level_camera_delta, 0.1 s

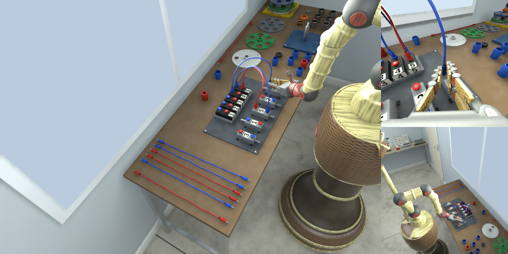R 315 1082 1124, -39 48 78, 89 -2 46, 12. Base. Camera 2012, -9 78 62, 99 11 0

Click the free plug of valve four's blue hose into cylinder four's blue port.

R509524495493500495488 B500500500
